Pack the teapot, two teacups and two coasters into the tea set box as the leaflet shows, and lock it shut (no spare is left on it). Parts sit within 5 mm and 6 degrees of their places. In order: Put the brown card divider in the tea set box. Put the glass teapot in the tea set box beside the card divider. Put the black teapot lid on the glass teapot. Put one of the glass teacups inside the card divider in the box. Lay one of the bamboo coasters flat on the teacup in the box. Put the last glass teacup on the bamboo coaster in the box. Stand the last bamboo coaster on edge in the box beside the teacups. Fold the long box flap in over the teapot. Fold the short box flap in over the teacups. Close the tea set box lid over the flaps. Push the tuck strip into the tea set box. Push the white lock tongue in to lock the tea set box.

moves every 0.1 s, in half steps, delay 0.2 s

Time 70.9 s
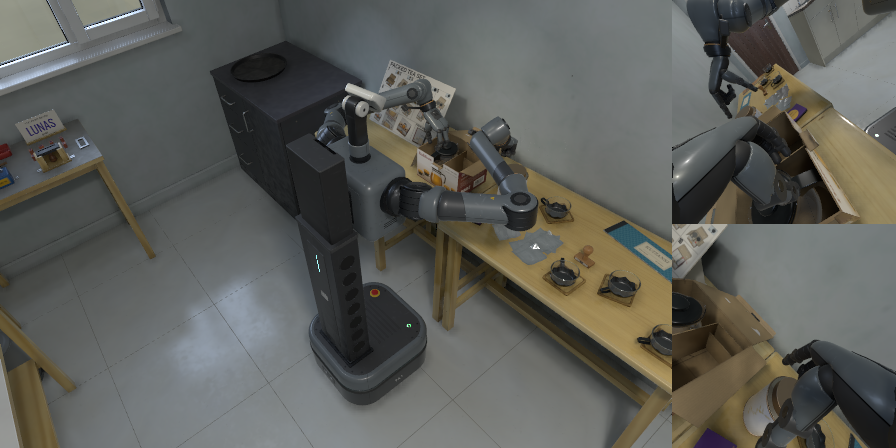C544 R621776605500600500567500574071t517488622i529605624m506544575r487540567e601736496 L568782651500600500440500580036t516480624i526427625m506427625r487460566e472760681

R566506465497542499500
R578510458499550498500
R584512456499554498500
R586518455497556499500
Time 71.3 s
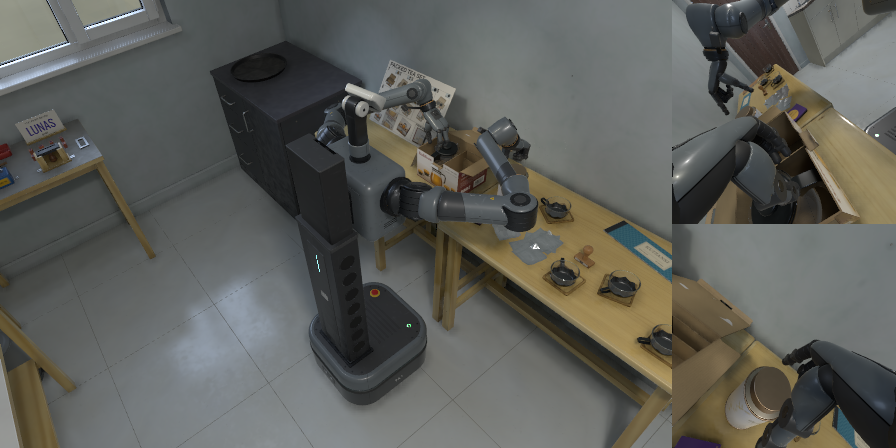C544 R632777599500600499583500556071t517488622i529605624m506544575r487540567e601736495 L568782651500600500440500580036t516480624i526427625m506427625r487460566e472760681

R586522455497556499500
R582530457497556497500e509510524
R582536457495558498500e511510530
R575546461497556499500
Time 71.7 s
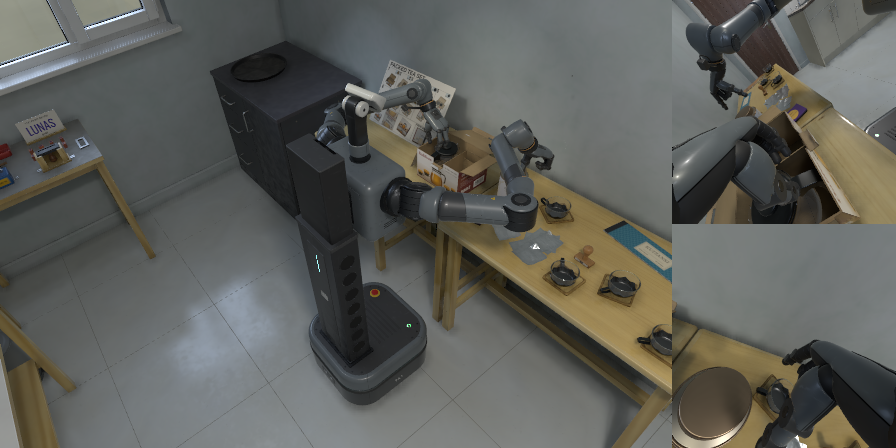C544 R651781589500600498599500517071t517488622i529605624m506544575r487540567e601738497 L568782651500600500440500580036t516480624i526427625m506427625r487460566e472760681

R568556466497554499500
R553564472497552499500
R539566479497546499500
R524554489498534501500
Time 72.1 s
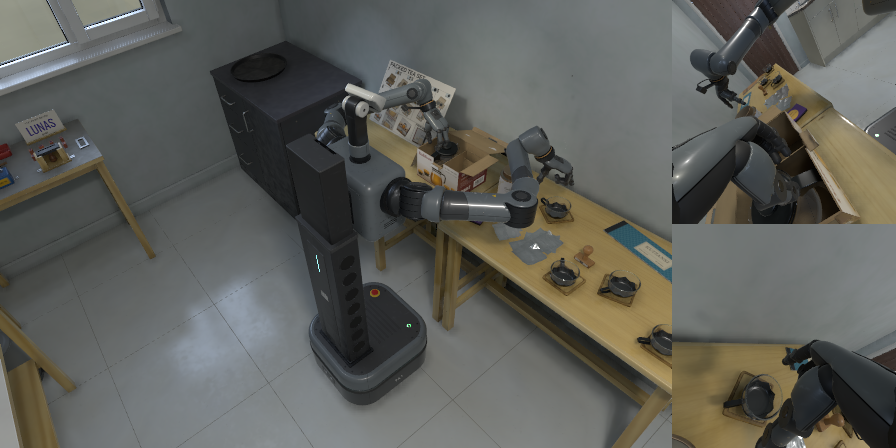C544 R666792581499600496597500475071t517488622i529605624m506544575r487540567e604742504 L568782651500600500440500580036t516480624i526427625m506427625r487460566e472760681

R511536496498522501500
R504516499499510498500
hold
hold
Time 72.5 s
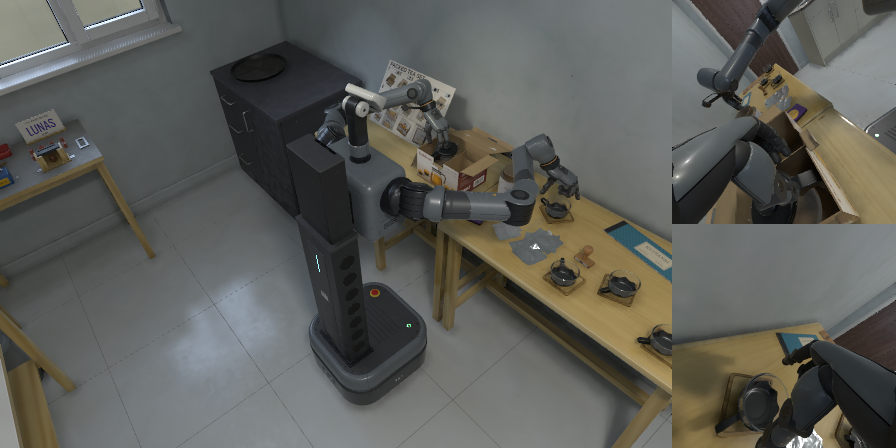C544 R671801579497600495589500454071t517488622i529605624m506544575r487540567e605748512 L568782651500600500440500580036t516480624i526427625m506427625r487460566e472760681

hold
hold
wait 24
R502512493500504500500
R502526489500508500500
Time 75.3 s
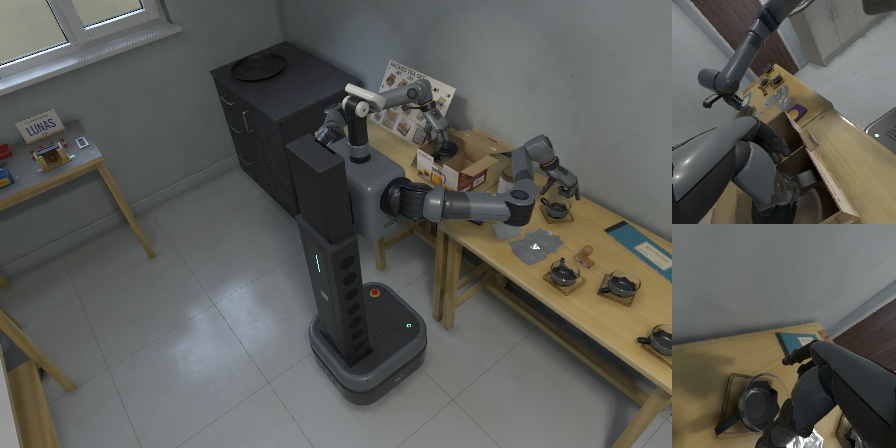C544 R671802579498600495589500454071t517488622i529605624m506544575r487540567e605749513 L568782651500600500440500580036t516480624i526427625m506427625r487460566e472760681

R501534491
R500536496502504499500
R499532498502502499500
R500524500
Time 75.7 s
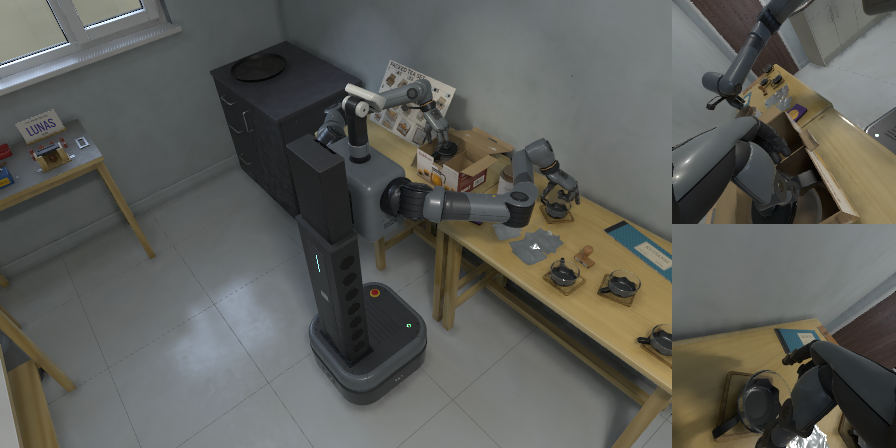C544 R671806577498600495587500450071t517488622i529605624m506544575r487540567e605751513 L568782651500600500440500580036t516480624i526427625m506427625r487460566e472760681

R499514498
hold
hold
Rt500508502i500498501
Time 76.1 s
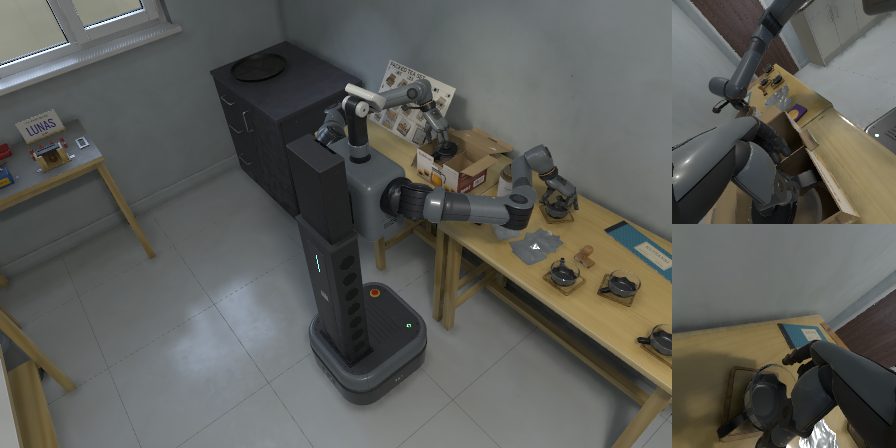C544 R671812577498600496586500450071t517488622i529605624m506544575r487540567e605753513 L568782651500600500440500580036t516480624i526427625m506427625r487460566e472760681

Rt500514501i499492501
Rt500516501i499489501
Rt500507500i499488500
Rt500499500i500497500
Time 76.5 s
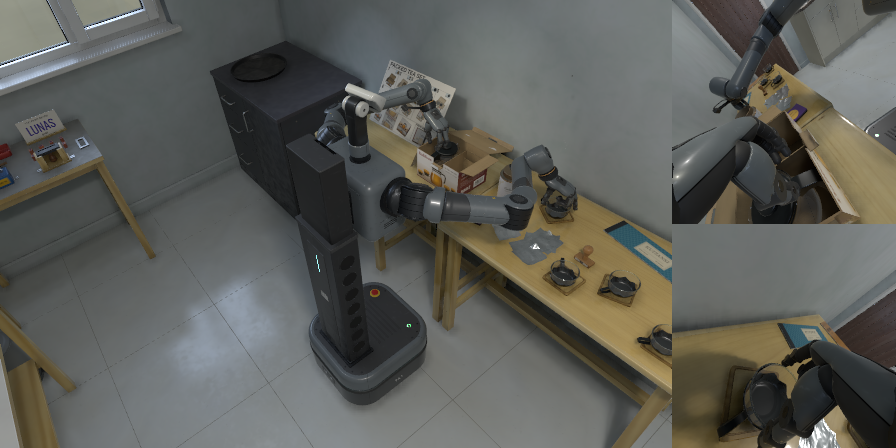C544 R671812577498600496586500450063t517494624i529602625m506544575r487540567e605753513 L568782651500600500440500580036t516480624i526427625m506427625r487460566e472760681

Rt501506501i500495502m500500499r500500499
Rt501515501i499491502m500500497r500500497
Rt501520501i499486502
Rt501517501i499485502m500500497r500500497
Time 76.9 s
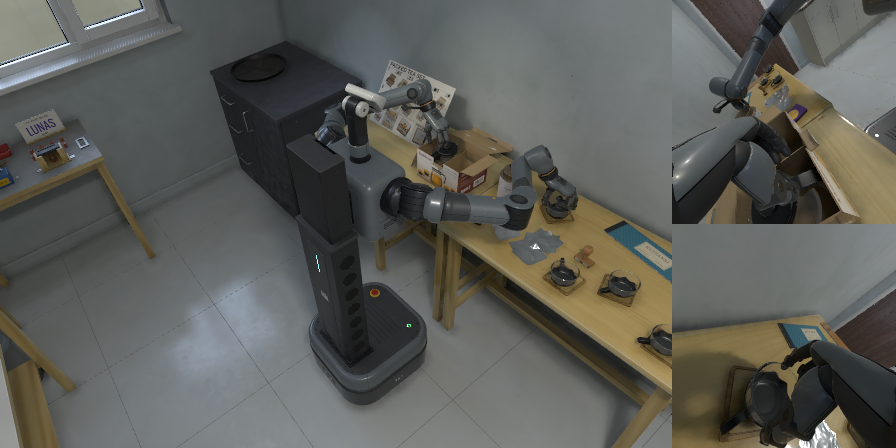C544 R671812577498600496586500450054t517499623i528596625m506544575r487540566e605753513 L568782651500600500440500580036t516480624i526427625m506427625r487460566e472760681

Rt502517500i499484501m500500497r500500497
Ri499483501m500500497r500500497
Rm500500497r500500497
hold
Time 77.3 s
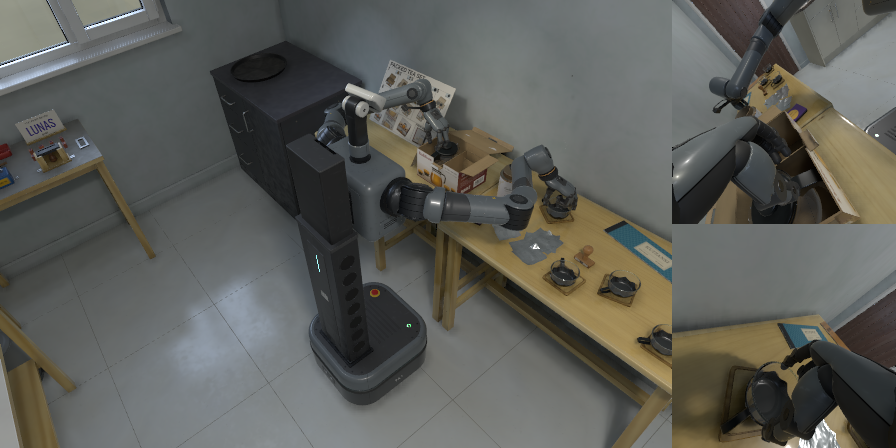C544 R671812577498600496586500450052t516502624i528596625m506544571r487540562e605753513 L568782651500600500440500580036t516480624i526427625m506427625r487460566e472760681

Rm500500497r500501497
hold
R500496500 L496498501
R500484500m500500497r500501498e503486501 L486486507
R501464502 L473474514499498498500
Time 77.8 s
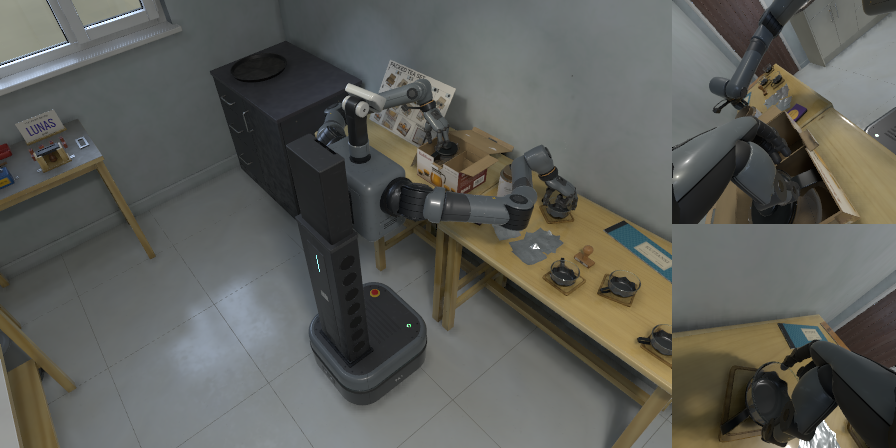C544 R671812577498600496586500450052t516501623i528595625m506544567r487541558e605753513 L568782651500600500440500580036t516480624i526427625m506427625r487460566e472760681

R503434514 L466468517
R506406528 L467470514
R501394542500496500500 L480482510
R493398551498492501500 L493496505
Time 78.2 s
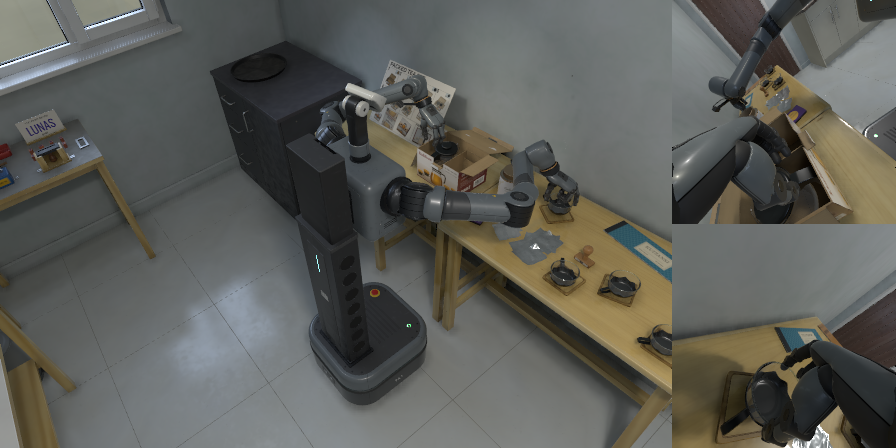C544 R672804578498600496586500450052t516501623i528595625m506544564r487542557e605749513 L563777653501600500439500579036t516480624i526427625m506427625r487460566e467757682

R477404560498478501500e502460529
R462412565500462500500e500458513
R446426567500450500500
R435440567500448500500
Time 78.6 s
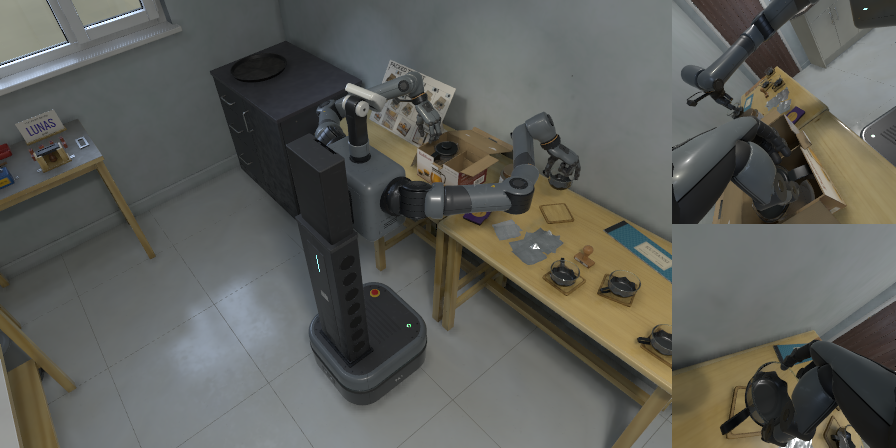C544 R670783589498600495590500457052t516501623i528595625m506544564r487542556e606742520 L561775655501600500439500579036t516480624i526427625m506427625r487460566e464756682

R426454570502446499500 L500498500
R419466570502444499500
R413476564500444500500e499490498
R408486562501446502500e499490498
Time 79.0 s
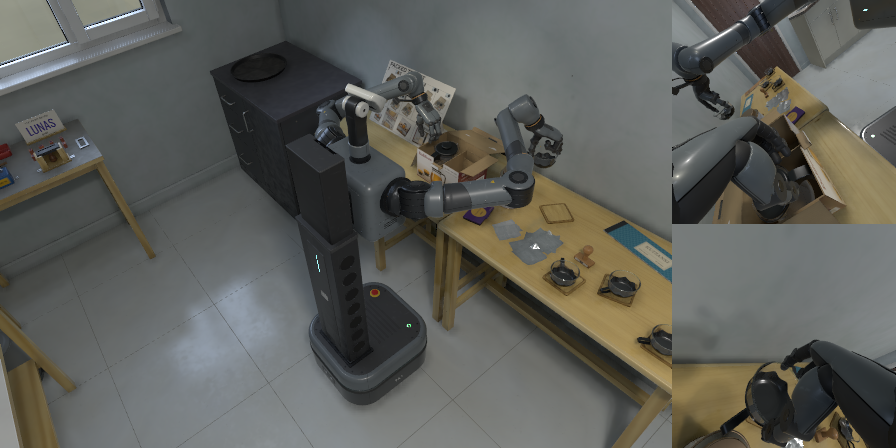C544 R659770602500600495599500489052t516501623i528595625m506544564r487542556e606737521 L560775655500600500439500579036t516480624i526427625m506427625r487460566e465756682

R405494559501446502500t504517501m500501499r500501500
R404502557501444502500
R402508553501444502500
R400514548501446502500
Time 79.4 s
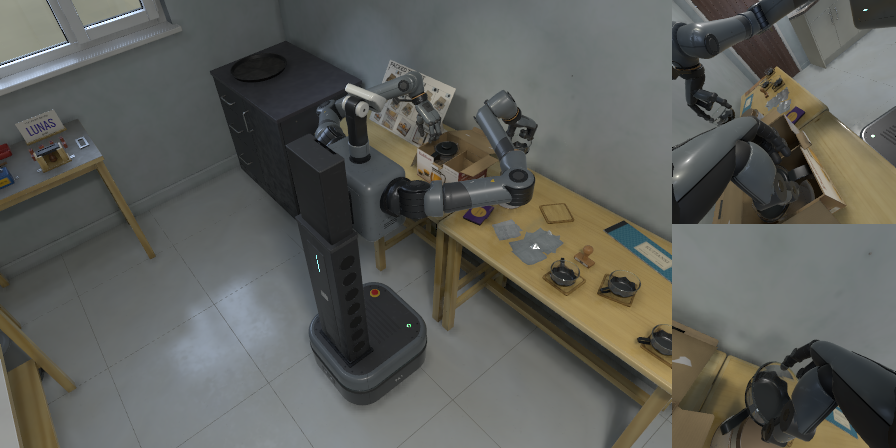C544 R637766617502600495594499535052t516501623i528595625m506544564r486542556e606735521 L560775655500600500439500579036t516480624i526427625m506427625r487460566e465756682

R399518544503444501500
R398522540503444501500e500510506
R406526533500450500500t501518500i499485501 Le498492501
R414526528500454500500
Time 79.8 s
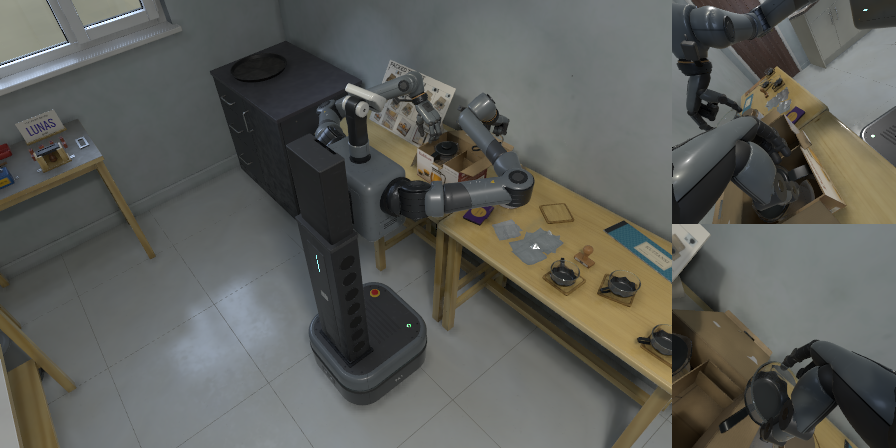C544 R615768628504600497571499570053t517501624i528595625m506545563r486543556e606738523 L560775655500600500439500579036t516480624i526427625m506427625r487460566e465756682

R439520519501466502500
R461516510501480502500
R484504504501492502500
hold
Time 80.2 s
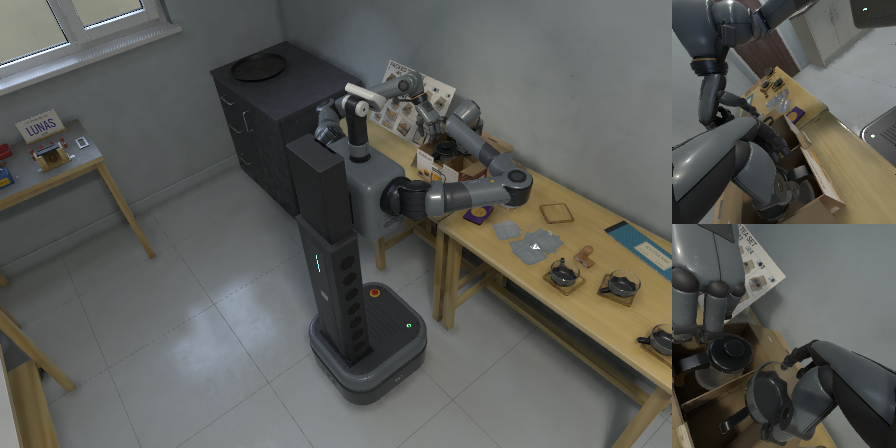C544 R597774634505600498544499590052t517502624i528596625m506545563r486543556e606740525 L560775655500600500439500579036t516480624i526427625m506427625r487460566e464755682

R500498500
hold
R500500500
R504508499
R507516495501502502500
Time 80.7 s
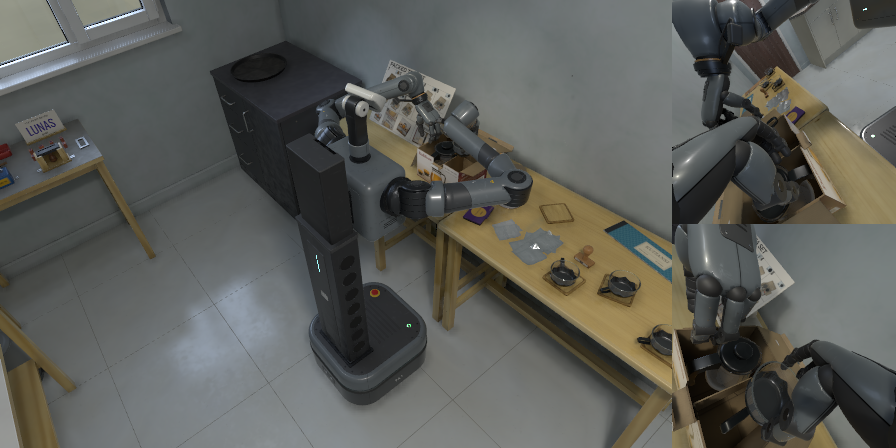C544 R595774635504600499541499591052t516502624i528596625m506545563r486543556e606741526 L560775655500600500439500579036t516480624i526427625m506427625r487460566e464755682

R507528495
R503536497
R500540500
R500544500
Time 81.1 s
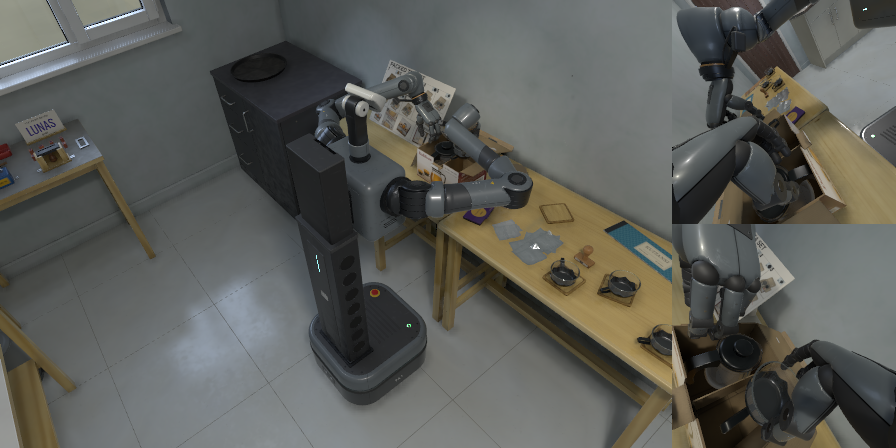C544 R596777635503600499541500591052t516502624i528596625m506545563r486543556e606742524 L560775655500600500439500579036t516480624i526427625m506427625r487460566e464755682

R500548500
R500550500
R500554500
R500558500
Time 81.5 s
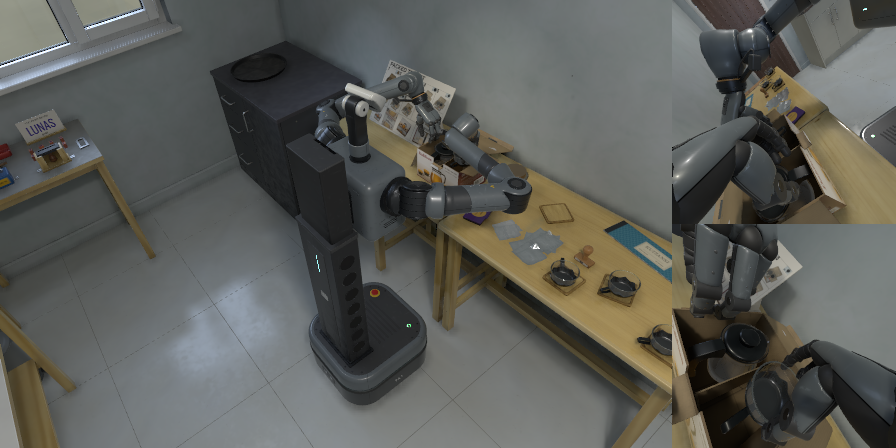C544 R597788634503600499541500591052t516502624i528596625m506545563r486543556e606747524 L560775655500600500439500579036t516480624i526427625m506427625r487460566e464755682

R500556500
R497556499
R497554499
R497548499
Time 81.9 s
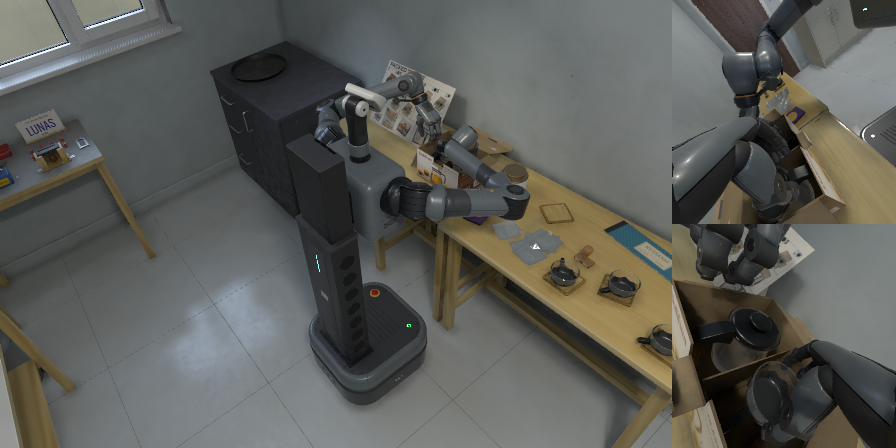C544 R597800634503600499541500591052t516502624i528596625m506545563r486543556e605754524 L560775655500600500439500579036t516480624i526427625m506427625r487460566e464755682

R497534499
R495524498
R497518497
R499514498t502512501i499488502
